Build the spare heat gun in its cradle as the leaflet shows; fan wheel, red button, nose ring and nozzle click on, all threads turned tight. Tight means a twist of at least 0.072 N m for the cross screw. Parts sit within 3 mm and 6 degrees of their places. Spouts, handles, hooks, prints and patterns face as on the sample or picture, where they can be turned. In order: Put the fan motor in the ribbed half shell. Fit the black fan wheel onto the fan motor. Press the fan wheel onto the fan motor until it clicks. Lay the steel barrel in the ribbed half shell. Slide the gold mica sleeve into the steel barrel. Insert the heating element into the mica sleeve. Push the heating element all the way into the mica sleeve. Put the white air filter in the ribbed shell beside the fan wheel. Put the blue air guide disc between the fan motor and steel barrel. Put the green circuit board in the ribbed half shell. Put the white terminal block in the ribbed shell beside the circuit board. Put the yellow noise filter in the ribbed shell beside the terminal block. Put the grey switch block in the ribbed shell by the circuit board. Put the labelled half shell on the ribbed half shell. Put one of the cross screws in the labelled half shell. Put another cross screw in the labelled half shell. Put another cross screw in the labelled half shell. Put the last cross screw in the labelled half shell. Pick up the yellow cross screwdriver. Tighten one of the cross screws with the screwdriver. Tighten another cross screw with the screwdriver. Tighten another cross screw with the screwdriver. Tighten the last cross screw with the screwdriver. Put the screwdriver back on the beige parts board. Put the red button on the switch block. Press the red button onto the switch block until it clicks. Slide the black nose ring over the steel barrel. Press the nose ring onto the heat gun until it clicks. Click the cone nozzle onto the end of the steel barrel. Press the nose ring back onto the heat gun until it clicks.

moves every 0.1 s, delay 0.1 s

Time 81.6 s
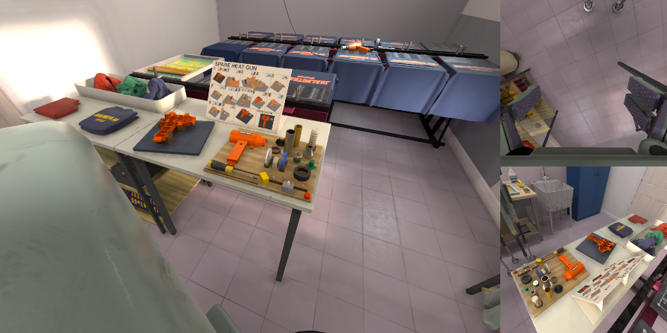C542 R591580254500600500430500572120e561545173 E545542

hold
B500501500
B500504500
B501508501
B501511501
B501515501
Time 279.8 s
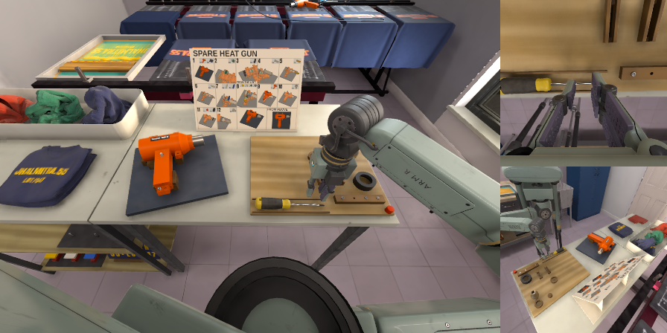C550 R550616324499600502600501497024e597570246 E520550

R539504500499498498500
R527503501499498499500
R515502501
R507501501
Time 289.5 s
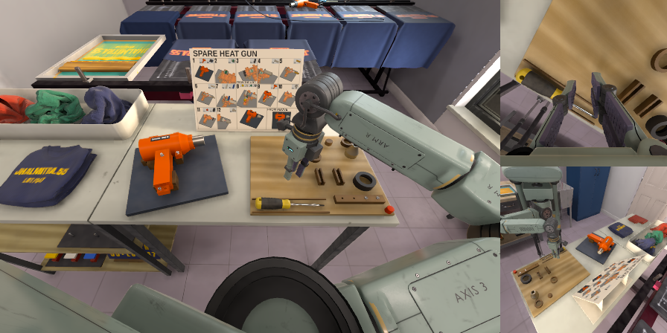C550 R535613338496600502578501562024e593566270 E520550

R566507485499488498500e506495450
R568507485499488498500e502492455
R563506486499489498500
R556506487499490498500
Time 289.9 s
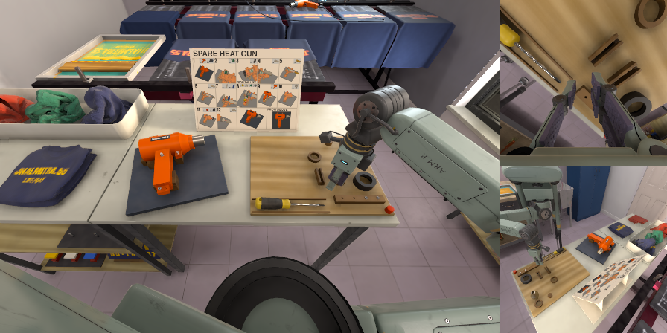C550 R564615332498600501566501575024e596567249 E520550

R547505489499491498500
R537503492499493498500
R524502496499496499500
R514502497500498499500
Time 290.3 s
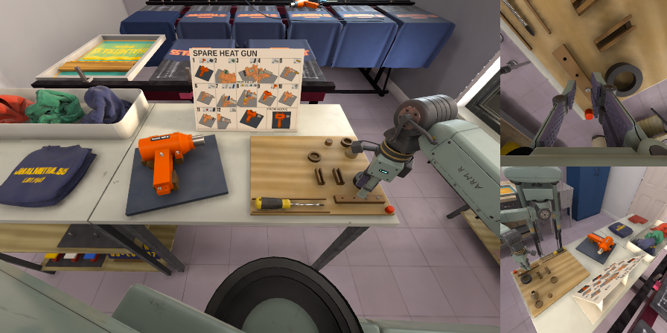C550 R583617327499600500557501582024e596570239 E520550

R506501499
R502500500500499499500
hold
hold
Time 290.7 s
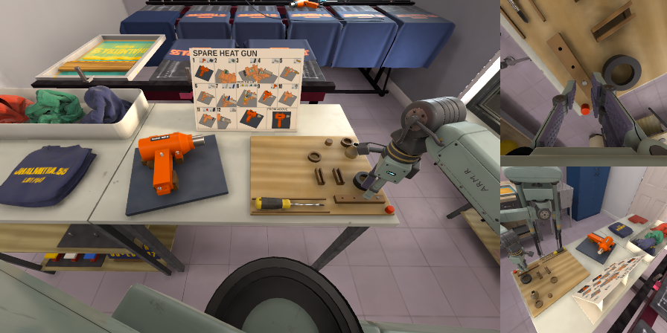C550 R586618327500600500555500583024e596570238 E520550

R499509500500501500500
R499516501
R500515501
R500508501
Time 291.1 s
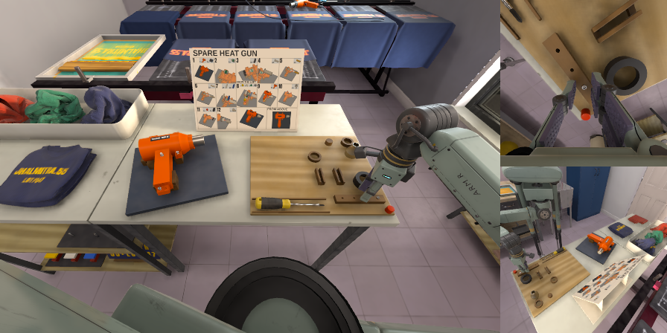C550 R586622327500600500556500583024e596572238 E520550

R500504500
hold
hold
R500501500500500500484
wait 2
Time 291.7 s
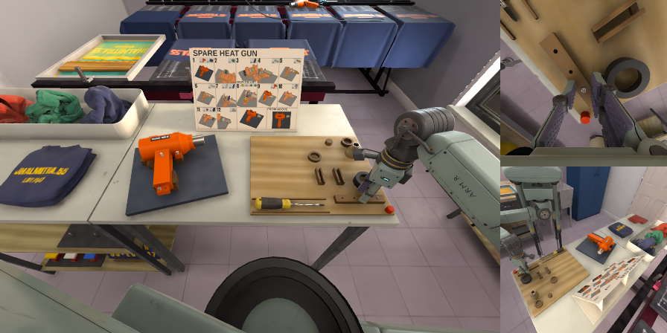C550 R586623327500600500556500583023e596573238 E520550

hold
hold
hold
hold
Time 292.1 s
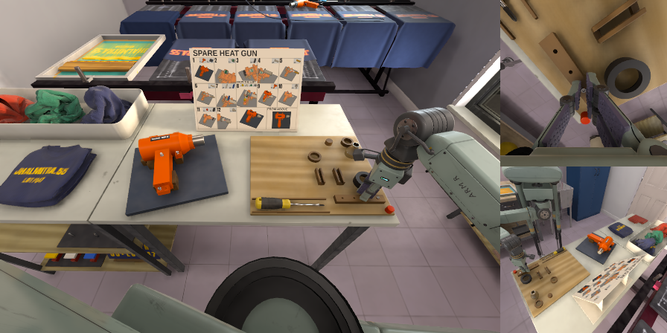C550 R586624327500600500556500583008e596573238 E520550

hold
R500496500
R500491500
R500484500
R500477500
R500470500e497472499
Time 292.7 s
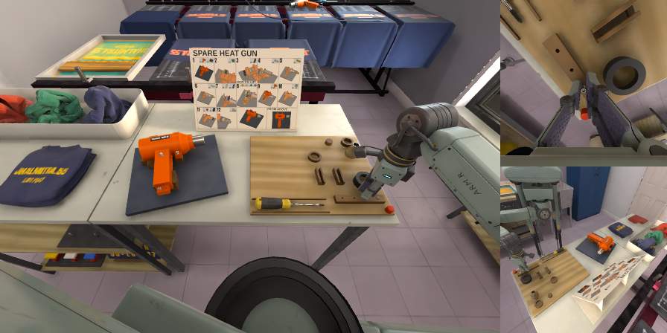C550 R586620327500600500556500583008e596571238 E520550

R499466500e496468500
R494465502e496474503
R487467505e496478508
R478471507500501500500e497482512
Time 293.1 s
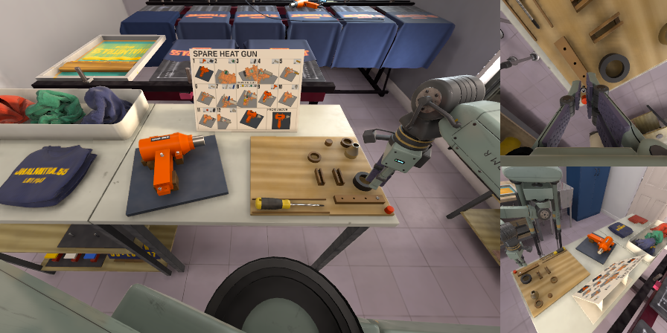C550 R585606327500600500556500583008e595560238 E520550

R470478510e497485517
R459485514499502500500
R451491516
R443495519500502500500
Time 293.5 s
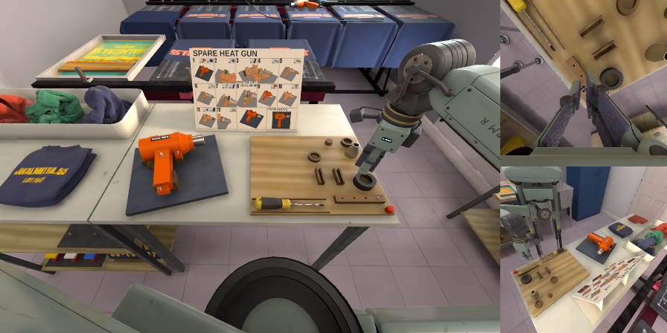C550 R572595332501600499557500582008e593552246 E520550

R440499520500502500500
R436501521499502501500e491493548
R436501521500502501500e488495550
R437500521500502500500e482491551
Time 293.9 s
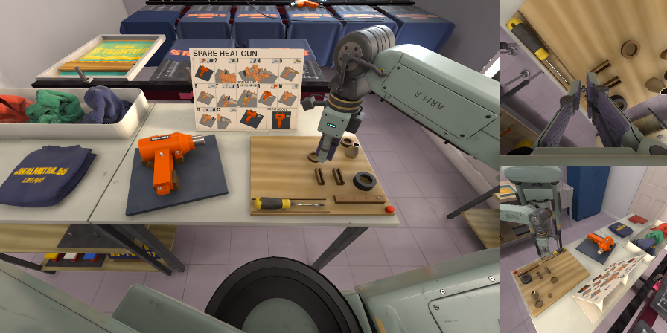C550 R545594340501600498560501580008e590547264 E520550

R436500521500502500500
R436500521500502501500
R438500521500502501500e470497551
R436500521500502500500e465499552
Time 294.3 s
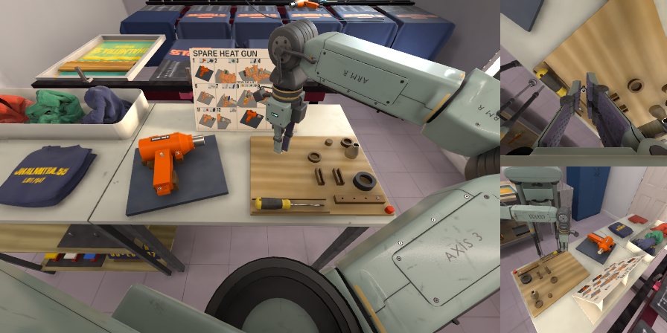C550 R518594349501600498562501578008e580542286 E520550

R437500522500502500500e462505552
R437500522500502500500e459510550
R436501521500502501500e453507545
R437501521500502501500e450501537
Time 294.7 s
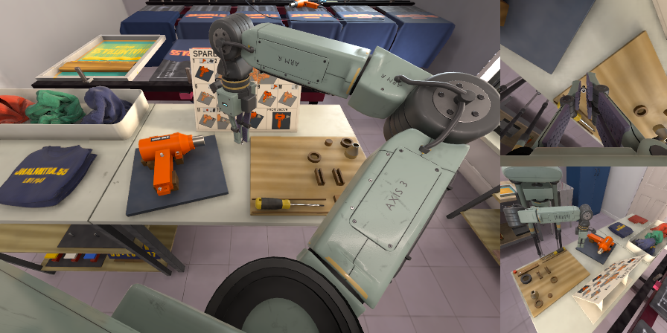C550 R490594359502600496565502576008e563544310 E520550

R437500521501502500500e446499533
R437500522501502500500
R437500522500502500500
R436500522500502500500
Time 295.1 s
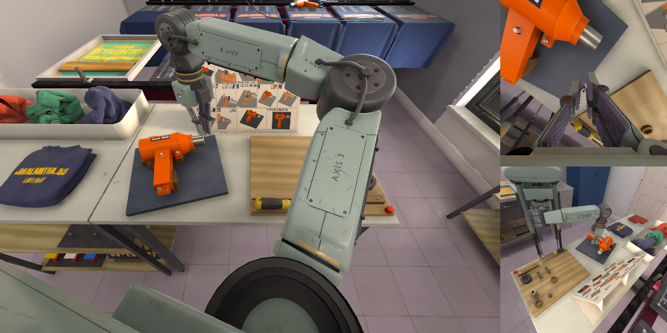C550 R462595367502600496567502574008e539544325 E520550

R437501522501503501500
R438501522501503501500
R438501522
R445506519500501500500
